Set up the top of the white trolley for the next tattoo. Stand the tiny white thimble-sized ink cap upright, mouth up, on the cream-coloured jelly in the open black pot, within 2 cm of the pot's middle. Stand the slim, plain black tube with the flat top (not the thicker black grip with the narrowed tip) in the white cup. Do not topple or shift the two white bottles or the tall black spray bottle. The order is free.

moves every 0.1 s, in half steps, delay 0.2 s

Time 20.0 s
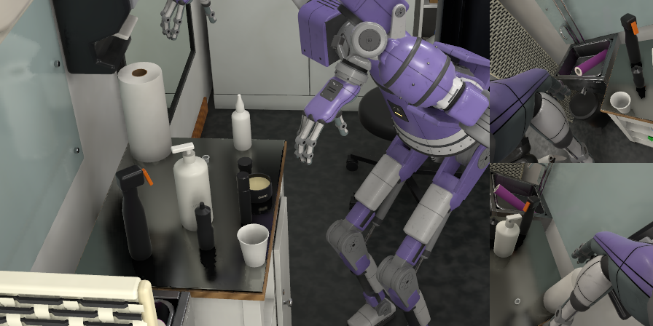C536 R452717689500600500421500438096t515488623i521606624m504606625r487607622e495696770 L521729581500600500579500562096t515512623i521394624m504394625r487393622e602721580

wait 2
Li501500500r500511501
Li502500500m501500500r500542494
Li502500500m502500500r502563467
Lr503549448
Lr502521457
Lr501502478
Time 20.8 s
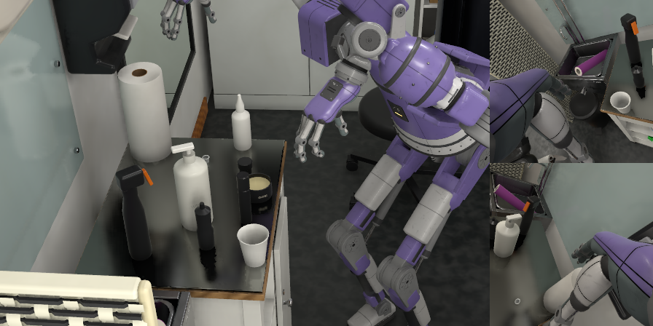C536 R452717689500600500421500438096t515488623i521606624m504606625r487607622e495696770 L521729581500600500579500562096t515512623i523395624m505394625r488440612e602721580

Lr500499492
Li500502501
L494506508500502500500t500494501i500509501m500506500r500500499
L484514521500506500500t500489501i500514501m500512500
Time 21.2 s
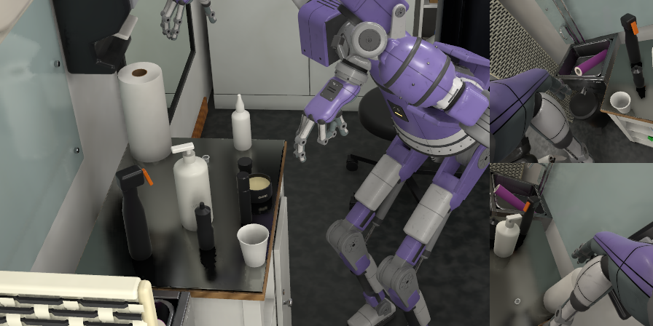C536 R452717689500600500421500438096t515488623i521606624m504606625r487607622e495696770 L521729581500600500579500562096t515512623i523394624m506394625r490460567e602721580

L469526541500514500500t500488501i501512500m500512500
L453538560500522500500t500487500i501510500m500512500
L445546574500526500500t500488500i500511500m500512500
L440550580500530500500t500487500i500511500m500512500e454508499
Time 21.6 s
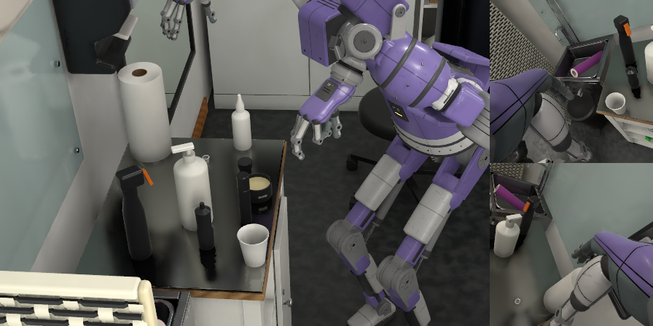C536 R452717689500600500421500438096t515488623i521606624m504606625r487607622e495696770 L518732585500600500581500558080t515502624i523408626m506405625r490460566e600721580

L439552582502532501500t500488500i500511500m500512500e451506502
L440552580502534501500t500489500i500511500m500512500e446508504
L439552582500536500500t500491500i500506500m500507500
L439552582500536500500t500498500i500504500m500505500
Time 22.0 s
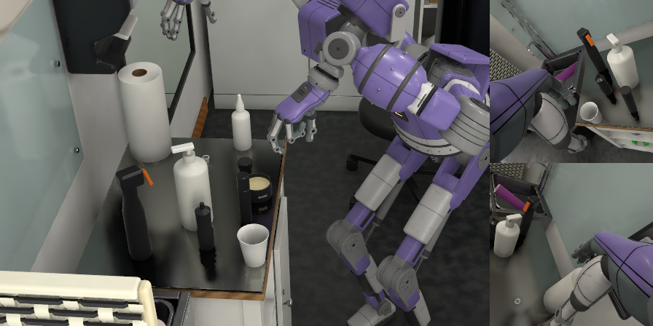C536 R452717689500600500421500438096t515488623i521606624m504606625r487607622e495696770 L506742601500600500591500540050t515486624i524422626m506420625r490460566e591723579

L439552582502536501500t500497500m501503500
L439552582502536501500t500497499i500503499m500502499
L438550580501536503500t501488497i499507498m500506498r500500497e435516519
L439550578499536502500t500499500i500501500m500501500r500500499e433520522
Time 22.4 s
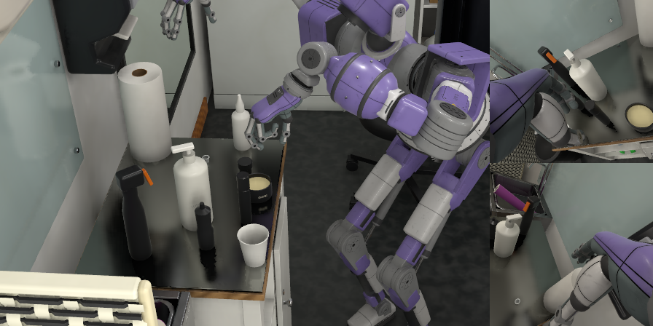C536 R452717689500600500421500438096t515488623i521606624m504606625r487607622e495696770 L494753618501600500599499516035t515479624i524429626m506429625r490460566e578726581

L440550580500538500500t500495500i500502500m500503500r500500499e429526527
L439552582502538501500t499505501i500496501m500497501r500500502e426530533
L440550580502536501500
L441550579499536502500t500504501r500500501
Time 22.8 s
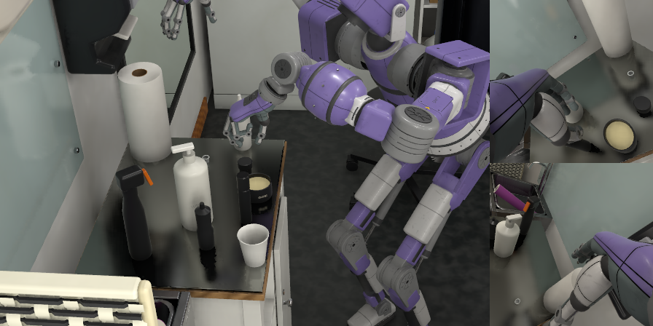C536 R452717689500600500421500438096t515488623i521606624m504606625r487607622e495696770 L481763635501600500599499489026t515473624i524433625m506432625r490460565e563731586

L441552579499536502500
L441556579499534502500
L441558577502532501500e437536557
L442560575502532501500e438534564
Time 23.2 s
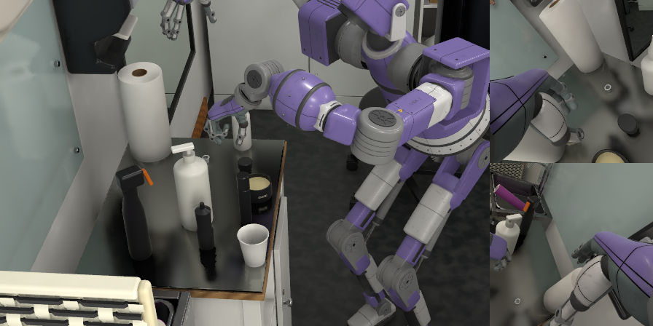C536 R452717689500600500421500438096t515488623i521606624m504606625r487607622e495696770 L469774651500600500593499464032t515477624i523430625m506429625r490460566e548738595

L445564574502530501500
L447564568499528502500
L457560555499522502500
L470544537499516502500
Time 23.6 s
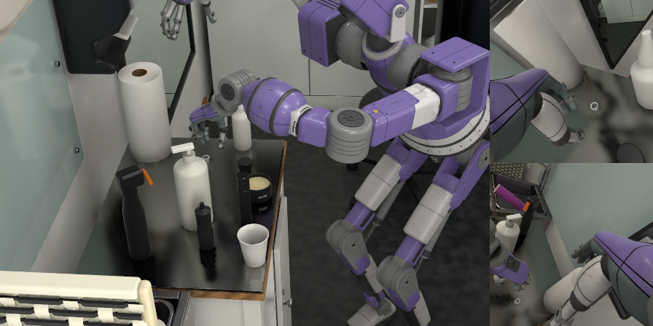C536 R452717689500600500421500438096t515488623i521606624m504606625r487607622e495696770 L457786667501600500583500444032t515477625i523430625m506429625r490460566e535745608

L485528519
L492510507502504501500
L497502501
hold
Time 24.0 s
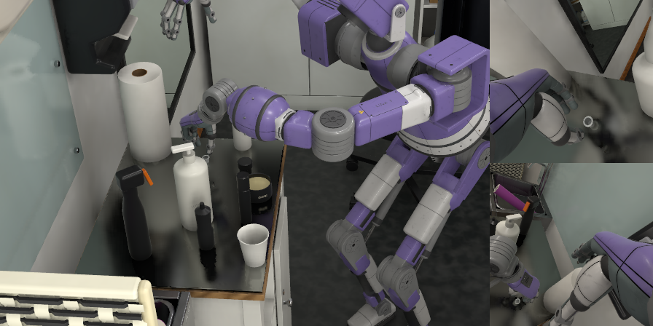C536 R452717689500600500421500438096t515488623i521606624m504606625r487607622e495696770 L450796676500600500575499434032t515477625i523430625m506429625r490460566e529752619

hold
L504510502
L509528509t500498500i500501500
L511542509499498502500t500494500i500505500m500505500
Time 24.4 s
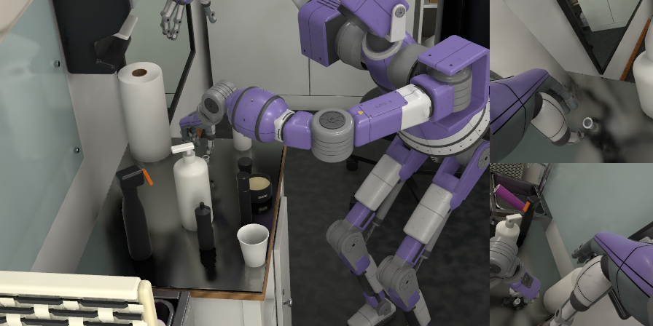C536 R452717689500600500421500438096t515488623i521606624m504606625r487607622e495696770 L450796676500600500574500433032t515477625i523430625m506429625r490460566e529752619

L507548508t500494500
L503536503t500494500i500505500m500505500
Lt500495500i500505500m500505500e499500502
Lt500496500i500505500m500505500
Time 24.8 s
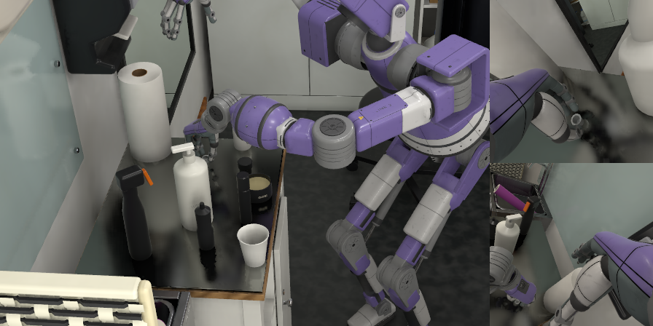C536 R452717689500600500421500438096t515488623i521606624m504606625r487607622e495696770 L452804678499600500575500434022t515471625i523434625m506434625r490460566e530756618

Lt500495500i500505500m500505500
Lt500495500i500506500m500505500
Lt500500499i500504500m500501500
Lt500495498i500502499m500501499
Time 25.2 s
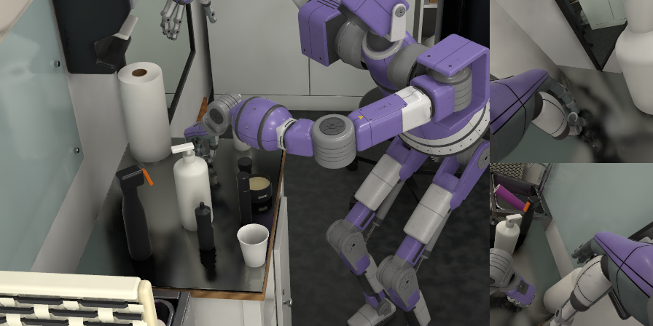C536 R452717689500600500421500438096t515488623i521606624m504606625r487607622e495696770 L452805678499600500575501434012t515467625i523440626m506439625r490460566e530756618

Lt501490497i499503498m500503498r500500497
Lt501488497i499503498m500504498
Lt501492498m500503499r500500497
Lr500500497
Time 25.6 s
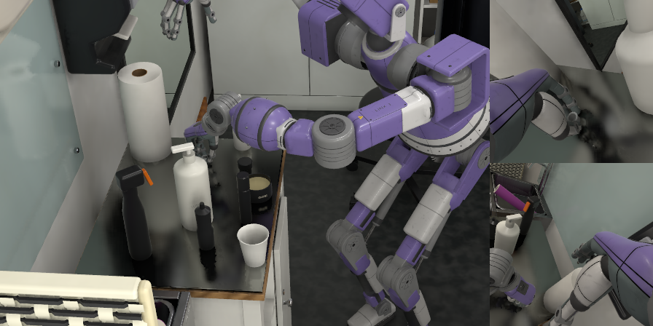C536 R452717689500600500421500438096t515488623i521606624m504606625r487607622e495696770 L452805678499600500575500434010t515465624i524441626m506440625r490460564e530756618

L501492498i499505499
L501478498r500500497
L510466487t501493498i499506498m500504498r500499497
L527460470t501492498
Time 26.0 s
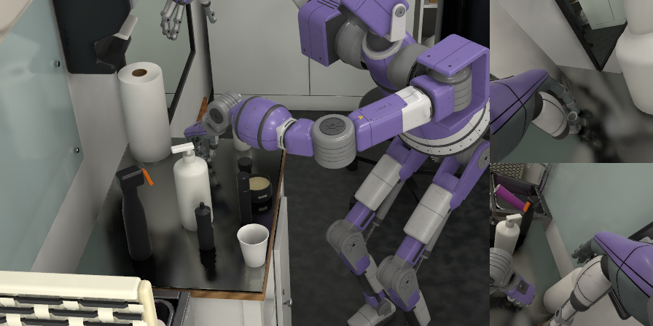C536 R452717689500600500421500438096t515488623i521606624m504606625r487607622e495696770 L452804678499600500575500434010t515465624i524440626m506440625r490460561e530756618

L546460451r500499497
L559460437t502491497
L565464428499502497500t502489496m500504498r500499498
L569466426i499506498r500499499e563480428
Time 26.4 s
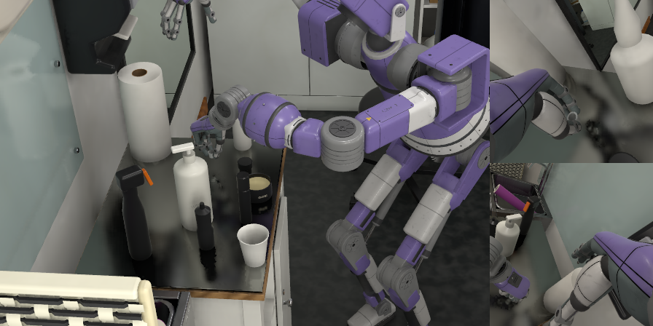C536 R452717689500600500421500438096t515488623i521606624m504606625r487607622e495696770 L458796670499600500575501434009t515465624i524441625m506440625r490458557e534753611

L569470424t502490497r500499499e569480430
L572474423
L568482427
L564490430
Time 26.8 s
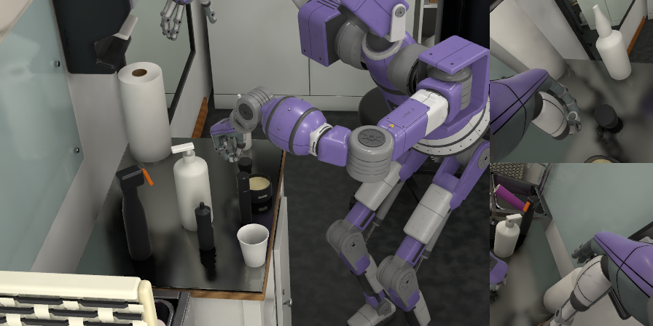C536 R452717689500600500421500438096t515488623i521606624m504606625r487607622e495696770 L472790655499600499575500433009t515464624i524441625m506440624r490457556e547749596

L551502446
L531516466
L515518482
hold
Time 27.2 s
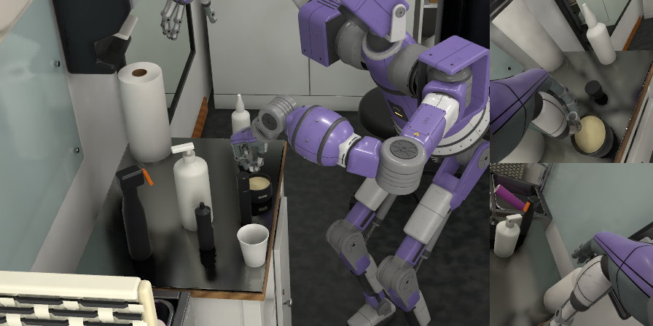C536 R452717688500600500421500438096t515488623i521606624m504606625r487607622e495696770 L484788642500600499575500433009t515464624i524441625m506440624r490457555e561750585

hold
L500500500
hold
L500510500
L501524503e503506499
L501534503503500499500
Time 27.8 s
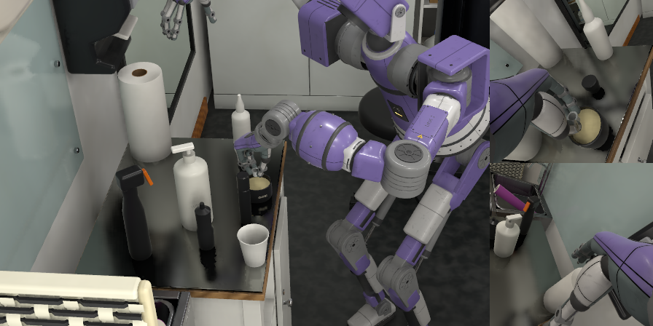C536 R452717689500600500421500438096t515488623i521606624m504606625r487607622e495696770 L485790641500600499574500433009t515464624i524441625m506440624r490457555e564751584

L500536500m500504499
L501526498t501495499i499503499m500502500
L500512500t500501500i500499500m500500499
L500504500m500499500
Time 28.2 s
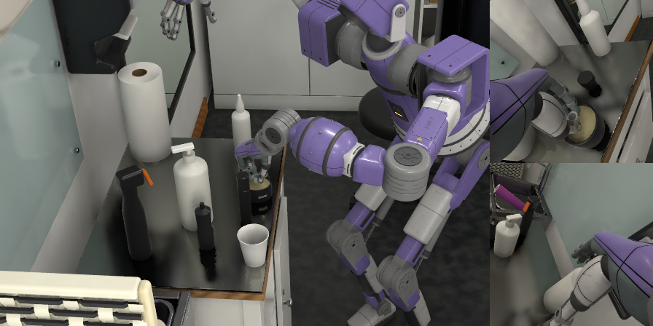C536 R452717689500600500421500438096t515488623i521606624m504606625r487607622e495696770 L485796641501600501574500433009t515464624i524441625m506440624r490457555e564754584

Lt500501500i500498500m500498500
Lt500502500i500498500m500497500
Lt500503500i500497500m500496500
Lt500504500i500497500r500500501
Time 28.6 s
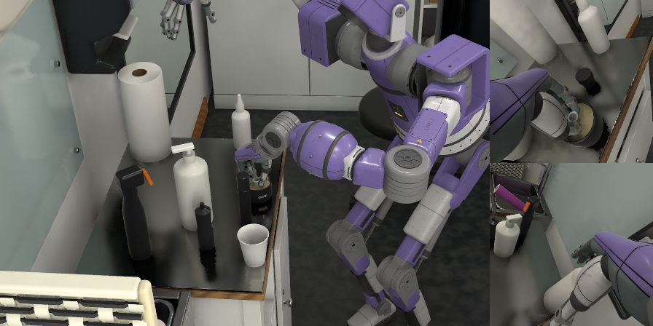C536 R452717689500600500421500438096t515488623i521606624m504606625r487607622e495696770 L485798641501600501574500433013t515466624i524439625m506439625r490457555e564755584

Lr500502505
Lt500502500r500503506
L500492500r500502506
L500478500t500501500i499500500r500500505
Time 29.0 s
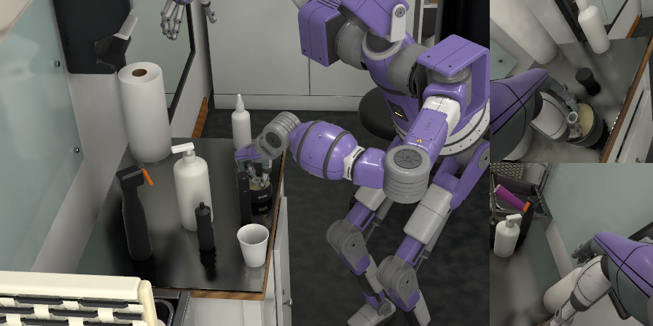C536 R452717689500600500421500438096t515488623i521606624m504606625r487607622e495696770 L485798641501600501574500433020t515470624i524435625m506435625r490458557e564755584

L499454497500496500500t500506500i499494500m500494501r500500504
L496432489499488502500t500512500i500489500m500488501
L491416472499480502500t500511500i500489500e507450494
L485412450500474500500r500500501e509446495
